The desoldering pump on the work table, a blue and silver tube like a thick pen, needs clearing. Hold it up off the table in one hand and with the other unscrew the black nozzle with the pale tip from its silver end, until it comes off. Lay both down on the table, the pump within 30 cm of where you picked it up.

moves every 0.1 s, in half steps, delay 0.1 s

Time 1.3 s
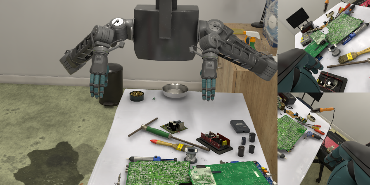C523 R463646603500600499488499401096t515488623i521606624m504606625r487607622e420646690 L571661628500600499513501599096t515512623i521394624m504394625r488393622e653652680

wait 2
Li501500500r500511501
Li502500500m501500500r500542494
Li502500500m502500500r502563467
Lr503551448
Lr503524456
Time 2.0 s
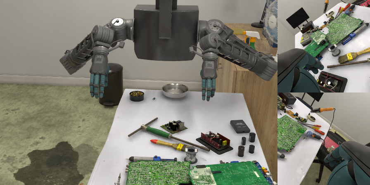C523 R463646603500600499488499401096t515488623i521606624m504606625r487607622e420646690 L571661628500600499513501599096t515512623i523395624m505394625r488437614e653652680

Lr501504478
Lr500501493
Lr500499495
Lr500499497
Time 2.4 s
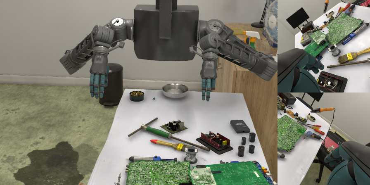C523 R463646603500600499488499401096t515488623i521606624m504606625r487607622e420646690 L571661628500600499513501599096t515512623i523394624m506394625r490461569e653652680

Ri501500500r500489501
Ri502500500m501500500r500458494
Ri502500500m502500500r502437467
Rm502500500r503449447
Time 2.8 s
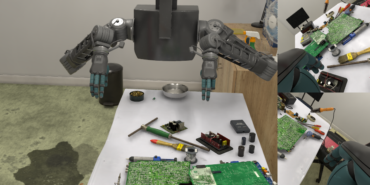C523 R463646603500600499488499401096t515488623i522605624m504606625r487590622e420646690 L571661628500600499513501599096t515512623i523394624m506394625r490460566e653652680

Rr502477457
Rr501496479
Rr500499493
Rt500501500i501499500m500499500r500500495 Lt500499500i501501500m500501500
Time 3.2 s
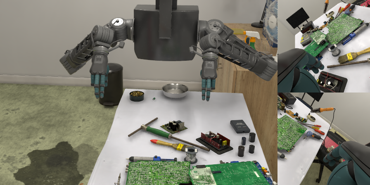C523 R463646603500600499488499401096t515488623i523606624m506606625r490540571e420646690 L571661628500600499513501599096t515512623i523394624m506394625r490460566e653652680

R504498500498502496500t500512501i500485501m500488500 L494502495t500488501i501515501m500512500
R510494501497508488500i500485501r500501498 L487504487i500515501
R518488500494514479500t500514501i500487500m500488500 L472508471498500500500t500486501i500513500m500512500
R524486500490518473500t500512500i500489500m500488500 L456514456496498500500t500489500i500512500m500512500
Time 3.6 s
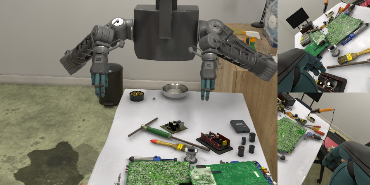C523 R464646603504600498486499401083t515497624i523593626m506597625r490540566e420647691 L570661627500600499513501599083t515503624i524407625m506403625r490460566e651653679

R528484501489518469500t500513500i500488500m500488500 L437518440494498501500t500488500i500512500m500512500
R528484500489518467500t500513500i500488500m500488500 L426522429494498501500t500487500i500512500m500512500
R528484500489520467500t500512500i500489500m500488500 L421524423494500501500t500488500i500511500m500512500
R526486502489520467500t500509500i500495500m500490500 L419526420494500501500t500490500i500505500m500511500
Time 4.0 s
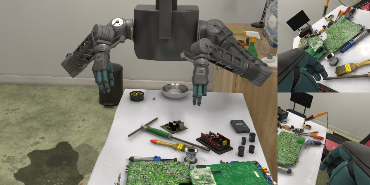C523 R471642603524596489473496404054t515512624i523579625m506583625r490540566e421651691 L559664616499600496511504599054t515489624i524421625m506417625r490460566e640656671

R526486502489520467500t500502500i500497500m500495500 L421524421492498501500t500497500i500504500m500505500
R526486502489520467500t500502500i500499500m500497500 L421524423492498501500t500497500m500504500
R528488500489520467500t500503499i500496499m500498499 L419524422492498501500t500501500i500501500m500501500e421492467
R528488502491520467500t501513498i500492499m500493498r500500497 L419524420492498501500t500491498i499505499m500505498r500500499
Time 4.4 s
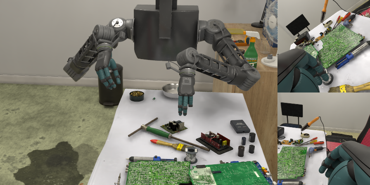C523 R477639603544587477458497409039t515519624i523573625m506574625r490540566e423657693 L542669600499600492511508599038t515481625i524428625m506427625r490460566e623658663

R528488502491520467500t500504500i500498500m500497500r500500499 L421524421t500499500i500501500m500501500r499500500
R528486502489520467500t500498501i500503501m500501501r500500501 L421526421494500501500t500491498i500504499m500504499r500500499
R530488503489520467500 L423524423492498501500t500502501i500498501m501498501r500500501
R530488501489520467500 L426524427492498501500
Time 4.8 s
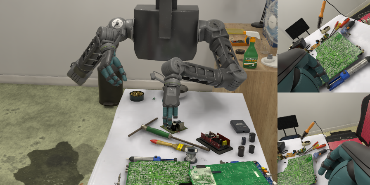C523 R483636603559573464446502416029t515525624i523570625m506570625r490540565e427663695 L526674583499599489510511599030t515476624i524431625m506430625r490460566e605655657

R530488501489520467500 L434528434494498501500m500498501
R532486501489520467500 L445532443494500501500i500499500
R530488503491518471500 L458542456494500501500
R526492502492514475500e524522504 L473554469r500500499
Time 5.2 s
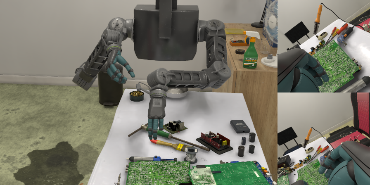C523 R490632603568554450436510424035t515522625i523572626m506572625r490540566e433670696 L512680570499599485509515599033t515477625i523429626m506429625r490460567e587651655

R516494501495510484500 L483556482
R506498501 L493544493
L498524500
L502510500
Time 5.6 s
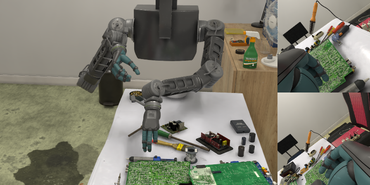C523 R493630603570544443432516428035t515522625i523572626m506572625r490540566e437673696 L507690565499599484509517598034t515478625i523429626m506429626r490460566e580651657

hold
hold
L502514500
L502530502500498500500
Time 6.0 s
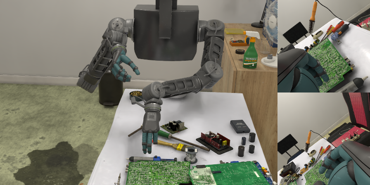C523 R493631603570544443432516428035t515522625i523572626m506572625r490540566e437673696 L507691565498599483508517598034t515478625i523429626m506429626r490460566e580652657

L502538502
L500534504e500506502
R500500500 L500522502
L502510502
